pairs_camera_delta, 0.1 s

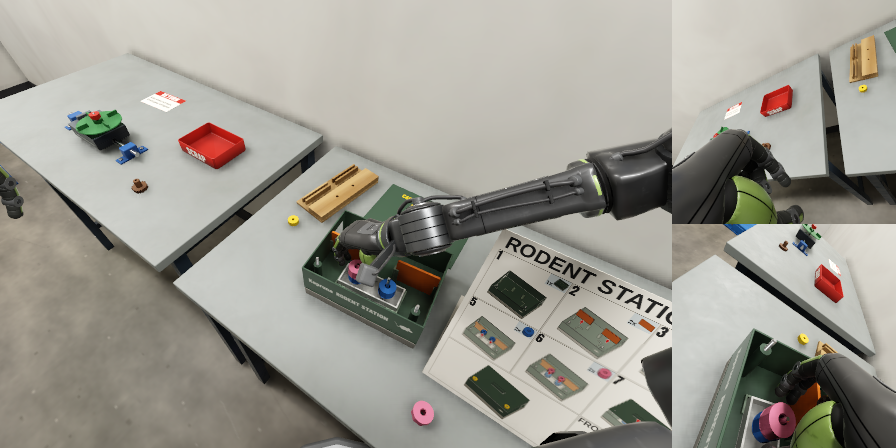R 41 85 645, 0 65 76, -71 -53 45, 48, tips 15 15 125, 24 79 126, 6 78 125, -10 40 65, -22 40 59. L -405 -4 392, -1 65 76, -15 75 -65, 11, tips 15 -29 124, 15 -65 126, 6 -44 74, -10 -40 66, -21 -39 59. Base. Camera 628, 0 -65 -76

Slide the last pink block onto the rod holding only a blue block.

R: position x=+0 y=-5 z=-5 grip=+1 thumb thumb_x=+0 thumb_y=+0 thumb_z=+0 index index_x=+0 index_y=+0 index_z=+0 middle middle_x=+0 middle_y=+0 middle_z=+0 ring ring_x=+0 ring_y=+0 ring_z=+1 little little_x=+0 little_y=+0 little_z=+0 | L: position x=+0 y=+0 z=+0 grip=-1 thumb thumb_x=+0 thumb_y=+0 thumb_z=+0 index index_x=+0 index_y=+0 index_z=+0 middle middle_x=+0 middle_y=+0 middle_z=+0 ring ring_x=+0 ring_y=+0 ring_z=+0 little little_x=+1 little_y=+0 little_z=-1 | base forward=+0 left=+0 turn_left=+0.0
